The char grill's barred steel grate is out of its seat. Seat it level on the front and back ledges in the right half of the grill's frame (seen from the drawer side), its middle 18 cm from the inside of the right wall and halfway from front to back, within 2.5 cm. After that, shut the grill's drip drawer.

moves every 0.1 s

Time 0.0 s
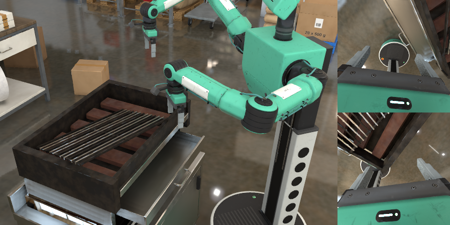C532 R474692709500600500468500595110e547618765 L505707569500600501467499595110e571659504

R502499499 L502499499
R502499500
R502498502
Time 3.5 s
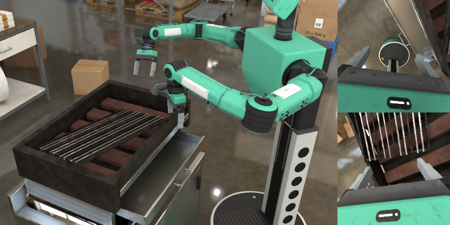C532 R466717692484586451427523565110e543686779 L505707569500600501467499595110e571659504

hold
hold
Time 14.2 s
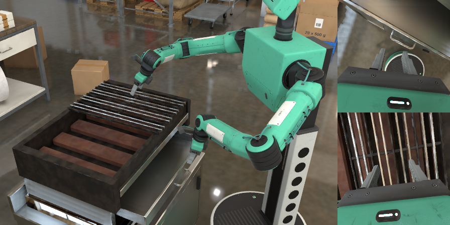C532 R456732679461590519544500590072e519703749 L523774586471595510518495598040e579696501

R502494500 L516556515501512509500
L512554513500511508500
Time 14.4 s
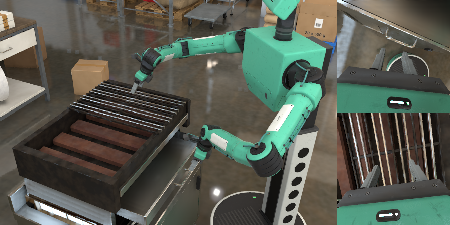C532 R457731679461590519544500590072e519703749 L527787590466593513527496596040e581704502

L508552513500511507500
L501547510501509506500
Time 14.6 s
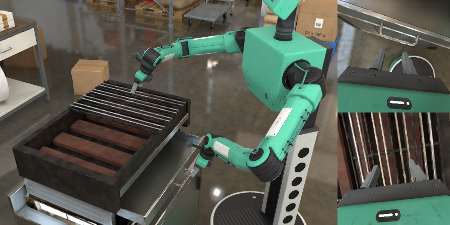C532 R457730679461590519544500590072e519703749 L528799593462591516536498593040e582711505

L495542508501507505500
L491533507500506504500
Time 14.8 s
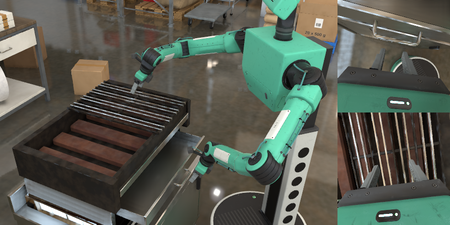C532 R457731679461590519544500590072e519703749 L527808594460590519541499591040e583717508

L489524507500504503500
L487513506500502502500
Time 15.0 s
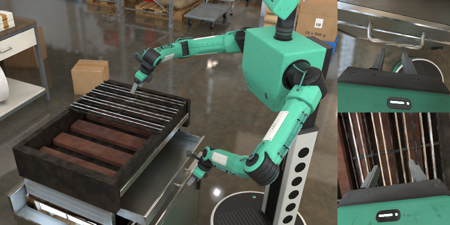C532 R457731679461590519544500590072e519703749 L525814596459589520544500590040e582720511

L486506507
L483501508
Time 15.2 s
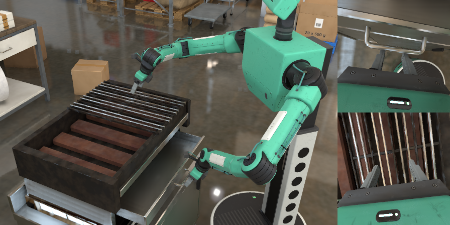C532 R457731679461590519544500590072e519703749 L521816598458588521545500589040e580721513

L481499510
L472497514
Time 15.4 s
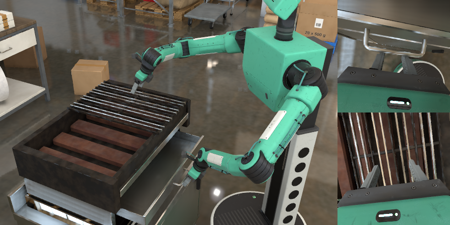C532 R457730679461590519544500590072e519703749 L519816599459589520544500590040e578721516

R499500500 L467497516
L465496517
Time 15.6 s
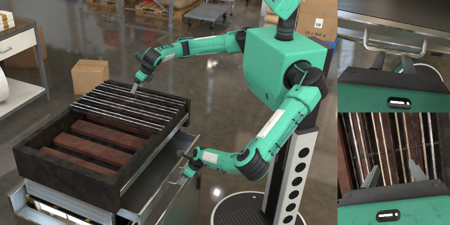C532 R457730679461590519544500590072e519703748 L513817602459589520544500590040e573721520

L465496517
L467495517
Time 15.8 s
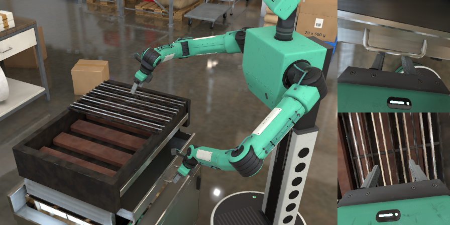C532 R457730679461590520544500590072e519703748 L507817605459589520544500590040e569720524

L470495515
R501499501 L475495513
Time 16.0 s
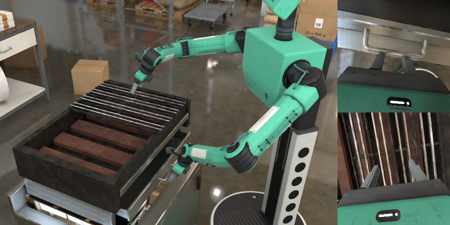C532 R457730679461590519544500590072e519703748 L501817608459589520544500590040e566720529

R501500501 L481494510
L488494506
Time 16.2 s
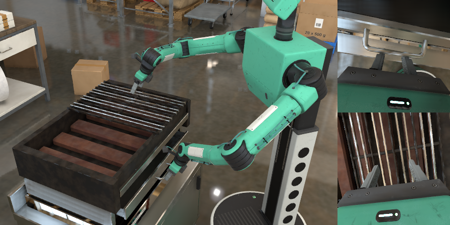C532 R457731679461590519544500590072e519703749 L498817609459589520544500590040e564720531

hold
hold
L495494503
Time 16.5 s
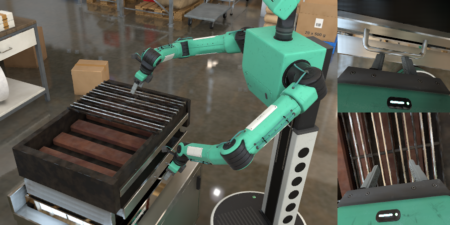C532 R457731679461590519544500590072e519703749 L497817610459589520544500590040e563720532

L493494504
L491495505
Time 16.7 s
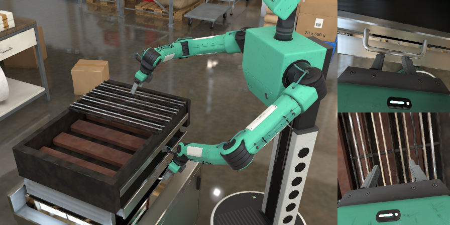C532 R457731679461590519544500590072e519703749 L497817610459589520544500590040e563720532

L490495505
L490495505
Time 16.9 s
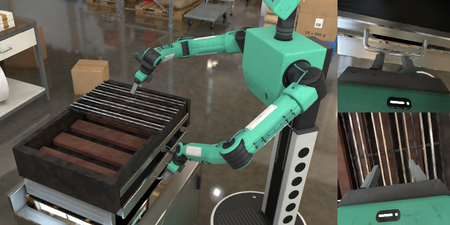C532 R457731679461590519544500590072e519703749 L496817610459589520544500590040e563720533

L490495505
L491495505
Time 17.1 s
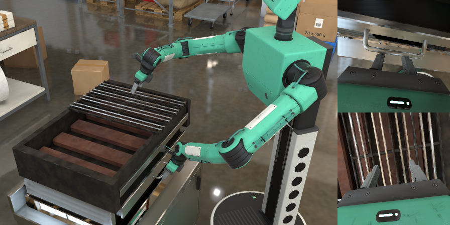C532 R457731679461590519544500590072e519703749 L495817611459589520544500590040e562720534

L491495505
L490495505
